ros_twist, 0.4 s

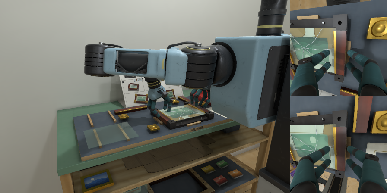R 421 -86 72, 0 26 -97, 0 -97 -26, 41, tips 18 -28 131, 19 28 132, -19 28 131, -19 -28 131. L 422 141 71, -1 -26 -97, 0 97 -26, 41, tips 18 29 131, 19 -29 131, -19 -28 131, -19 28 131. Base. Camera -309 548 416, 87 -38 -31, -41 -91 -2

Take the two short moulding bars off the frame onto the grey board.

right_twist: {linear: {x: 0.001, y: 0.000, z: -0.042}, angular: {x: 0.00, y: 0.00, z: 0.00}}
right_gripper: {position: 0.040}
right_thumb: {thumb_x: 0.000, thumb_y: 0.000, thumb_z: 0.000}
right_index: {index_x: 0.000, index_y: 0.000, index_z: 0.000}
right_middle: {middle_x: 0.000, middle_y: 0.000, middle_z: 0.000}
right_ring: {ring_x: 0.000, ring_y: 0.000, ring_z: 0.000}
left_twist: {linear: {x: 0.001, y: 0.001, z: -0.041}, angular: {x: 0.00, y: -0.01, z: 0.00}}
left_gripper: {position: 0.041}
left_thumb: {thumb_x: 0.000, thumb_y: 0.000, thumb_z: 0.000}
left_index: {index_x: 0.000, index_y: 0.000, index_z: 0.000}
left_middle: {middle_x: 0.000, middle_y: 0.000, middle_z: 0.000}
left_ring: {ring_x: 0.000, ring_y: 0.000, ring_z: 0.000}
cmd_vel: {linear: {x: 0.000, y: 0.000}, angular: {z: 0.000}}
